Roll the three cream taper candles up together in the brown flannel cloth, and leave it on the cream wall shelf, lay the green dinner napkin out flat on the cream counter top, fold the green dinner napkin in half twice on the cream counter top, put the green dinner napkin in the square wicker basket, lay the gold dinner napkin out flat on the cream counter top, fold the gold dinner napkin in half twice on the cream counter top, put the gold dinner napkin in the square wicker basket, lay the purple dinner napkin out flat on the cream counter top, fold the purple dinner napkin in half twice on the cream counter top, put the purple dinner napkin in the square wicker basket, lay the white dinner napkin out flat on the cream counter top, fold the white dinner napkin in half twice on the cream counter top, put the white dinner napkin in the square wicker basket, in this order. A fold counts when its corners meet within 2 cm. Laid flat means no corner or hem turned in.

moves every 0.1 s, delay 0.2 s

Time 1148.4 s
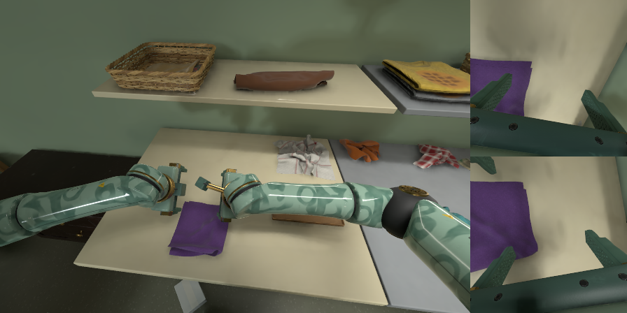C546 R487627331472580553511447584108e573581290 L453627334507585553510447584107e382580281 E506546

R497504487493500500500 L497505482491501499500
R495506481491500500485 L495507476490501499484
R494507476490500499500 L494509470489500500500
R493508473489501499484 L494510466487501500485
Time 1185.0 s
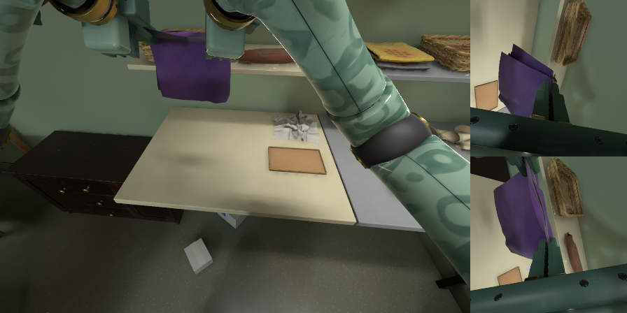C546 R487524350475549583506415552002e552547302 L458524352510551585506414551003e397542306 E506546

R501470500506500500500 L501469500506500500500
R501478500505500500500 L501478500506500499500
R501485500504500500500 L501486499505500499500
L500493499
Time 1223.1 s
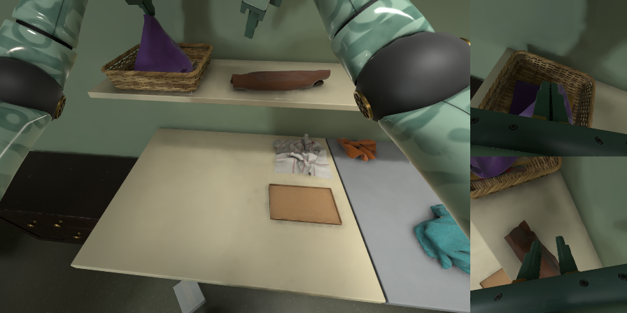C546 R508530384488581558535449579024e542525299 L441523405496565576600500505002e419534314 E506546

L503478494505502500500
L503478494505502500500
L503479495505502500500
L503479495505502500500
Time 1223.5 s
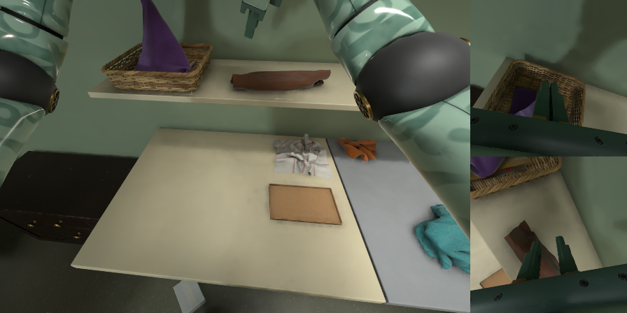C546 R508530384488581558535449579024e542525299 L442514402498559580600500502002e419532313 E506546

L503478494505502500500
L502477493506501500500
L502476492506501500500
L502474492507502500500
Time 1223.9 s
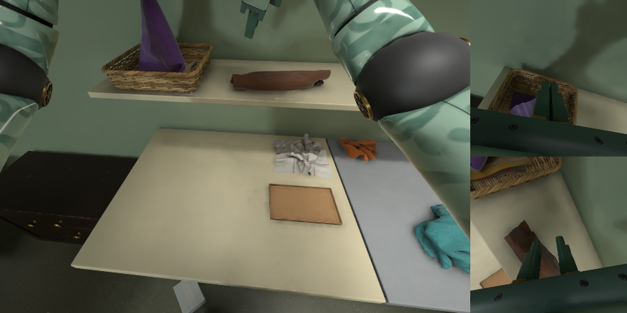C546 R508530384488581558535449579024e542525299 L444505400501553585600500499002e418529313 E506546

L502473492508502500500
L502473491508502500500
L502474491507501500500
L502476492507501500500
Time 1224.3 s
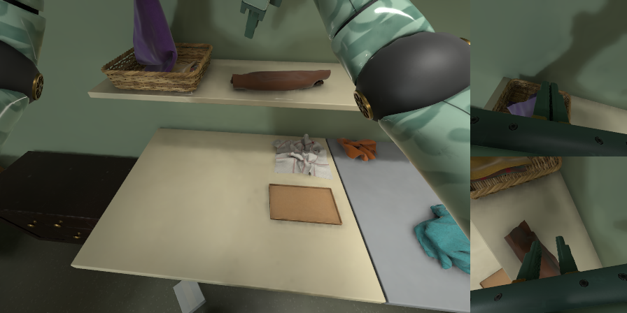C546 R508530384488581558535449579024e542525299 L445494397503544590600500497002e417527312 E506546

L502480493507502500500
L501485495506502500500
L501490497505501500500
L501494498
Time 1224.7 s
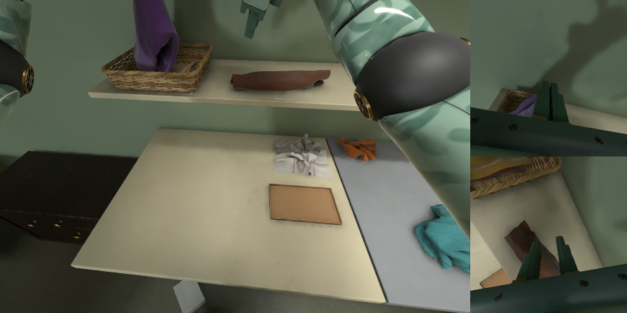C546 R508530384488581558535449579024e542525299 L445484394505535594600500495002e416524311 E506546

hold
hold
hold
hold
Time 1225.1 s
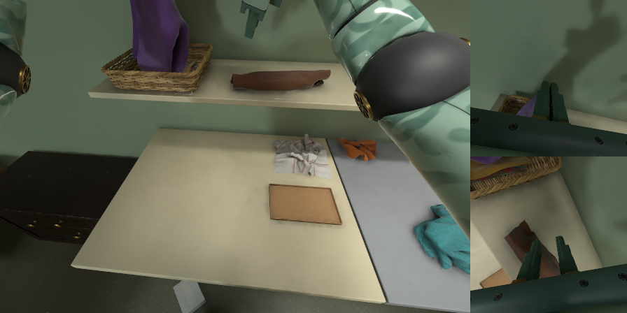C546 R508530384488581558535449579024e542525299 L446482394506531595600500494002e416524311 E506546

hold
hold
hold
hold
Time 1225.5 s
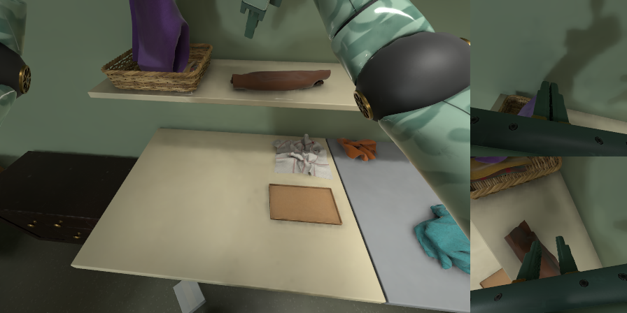C546 R508530384488581558535449579024e542525299 L446482394506531595600500494002e416524311 E506546

hold
hold
hold
hold
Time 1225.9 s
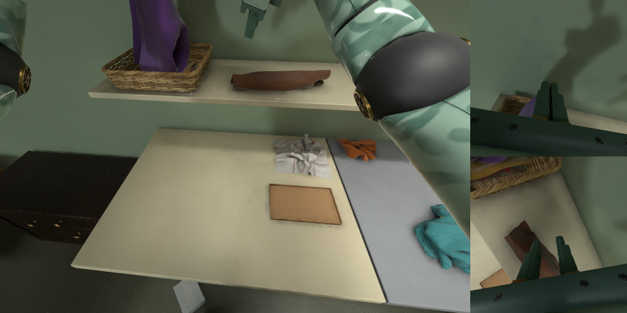C546 R508530384488581558535449579024e542525299 L446482394506531595600500494002e416524311 E506546

hold
hold
hold
hold
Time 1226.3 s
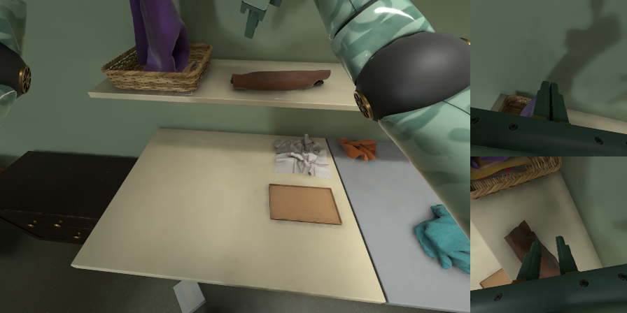C546 R508530384488581558535449579024e542525299 L446482394506531595600500494002e416524311 E506546

hold
hold
hold
hold
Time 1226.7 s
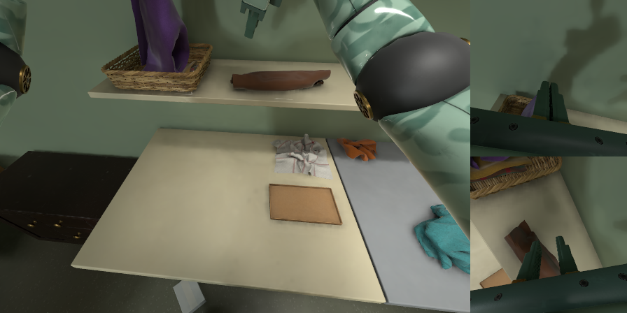C546 R508530384488581558535449579024e542525299 L446482394506531595600500494002e416524311 E506546

hold
hold
hold
R501500497500500499503 L500497496501500500500
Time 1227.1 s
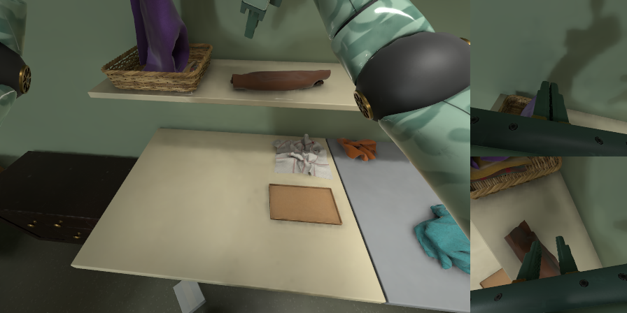C546 R508530384488581558535449579024e542525299 L446482394506531595600500494002e416524311 E506546

R502500495499499498505 L500495493502501499500
R503500491499498497500 L500492488503501499500
R505499488499498497500 L499490483504501500500
R507500485499499496500 L499488479504501500500
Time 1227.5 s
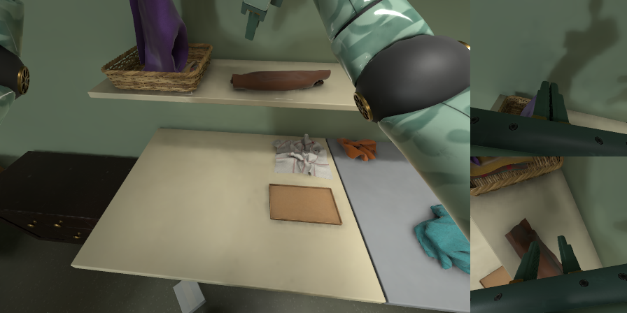C546 R508530383489581557533449579029e543526299 L446481392507529596600500493002e415525311 E506546

R508501482499499496504 L500487478504501500500
R508501479499498496500 L500487477504500500500
R510501478498498495500e514512502 L500488477503500500500
R511501476498498495500e520506502 L500488478501501500500
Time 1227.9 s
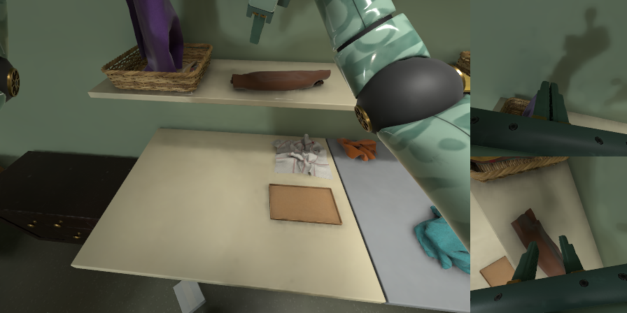C546 R511530376492583556528448581033e546531300 L445476383507523597600500492002e412525310 E506546

R511502475498498495505e526501501 L500487478
R511502474498498495500e528496500 L500486477500501500500
R511502473497498495500e530489498 L500487476500501500500
R511502473497498495500e531483496 L500487476500501500500
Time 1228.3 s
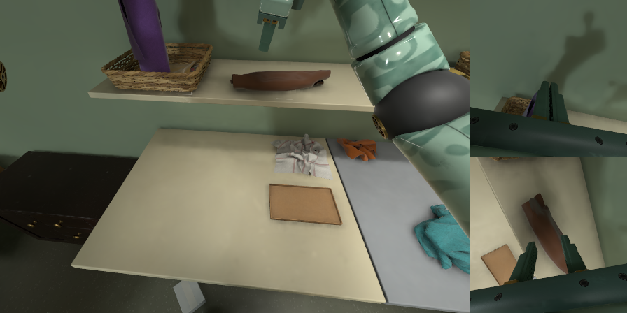C546 R515531366497584555522447582038e555535301 L445470374508521597600500491002e410523309 E506546

R511502474497498495505e532481493 L499487476500501500500
R511503474497498495500e528480492 L500488475500501500500
R510503475497498495500e525481491 L500489475
R509503477498498495500e521480490 L500491475500501500500
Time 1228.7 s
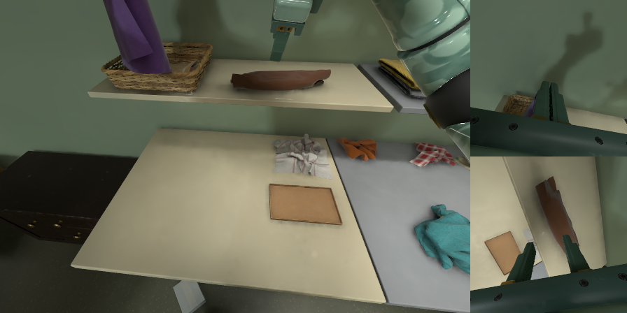C546 R519532355501585552515448584043e568529300 L445465363510520597600500490002e408519307 E506546

R509503480498498496500e520483490 L501494476
R508504482497498499500 L501496476498501500500
R507505482497499502503 L501498475497501500500
R506508482498499503500 L501499474497500501500
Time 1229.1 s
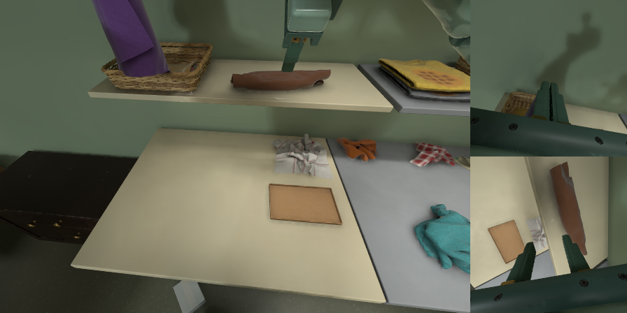C546 R523533346505586551510449586043e578522295 L445462353511520597599500489002e406515305 E506546

R506510483498498503500 L502499473496500501500
R507513484498498503500 L503499474496500500500
R507514484498499503500 L502500475496500500500
R506516483498499503500 L502500478496501501500e486482479
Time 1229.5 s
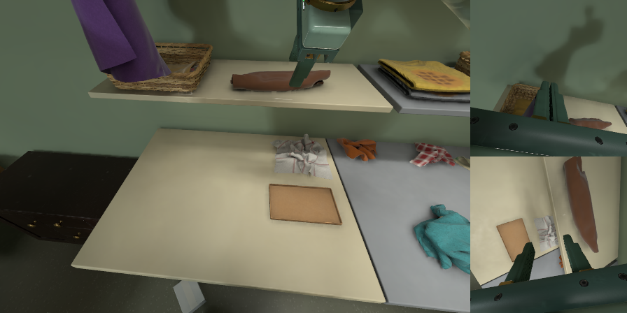C546 R525538338500588548510452587046e585523293 L445462342511525596599500489002e402509300 E506546

R505516484498498503500 L503501481495501501500
R505518485498498503500 L503503483494500500500
R505518486498499503500 L504507486493500500500
R504518487498499503500e511519497 L504513487493500501500
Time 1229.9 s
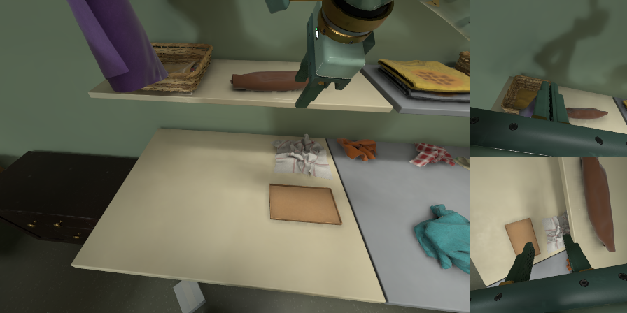C546 R528545332495588546510454588046e592528291 L446462333510531594599500489002e397501292 E506546

R503518488498498503500 L503518487492501501500e489493484
R501517489499498503500 L503523488492501501500e488495484
R500516490499499503500 L504525489492500501500e491498489
R499517491498499504500 L504528490491500501500
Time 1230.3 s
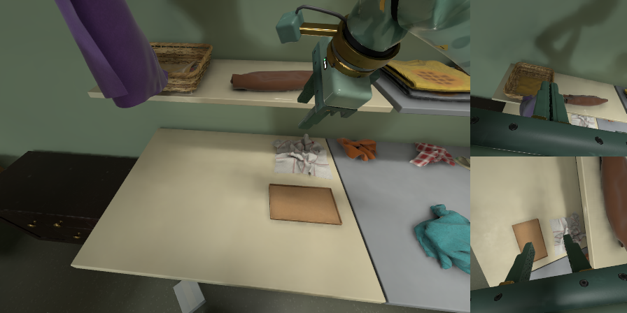C546 R529553326490589544510457590046e597536289 L448469328510541590599500489002e393497285 E506546

R498517492498498505500 L504529492491500501500
R496518492499498505500 L503529493491500501500
R496519491499498505500 L503528494492500501500
R495520491499497505500 L503529495492500501500
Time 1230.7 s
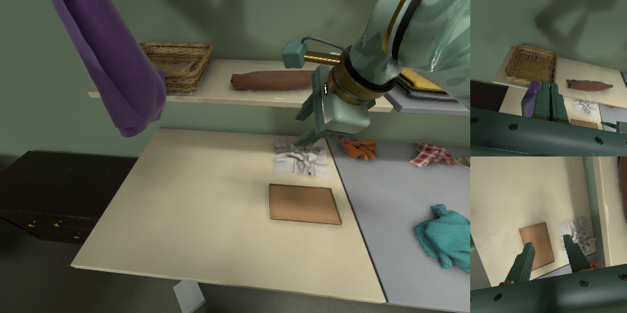C546 R529560323483589543511459590046e600543287 L449481324509552585599500489002e389497282 E506546

R495521493499497505500 L503531496493501500500
R495521493499498506500 L503533496493501500500
R494521493499498506500e501531491 L503535496493500501500
R494520493499498506500 L503536497493500501500
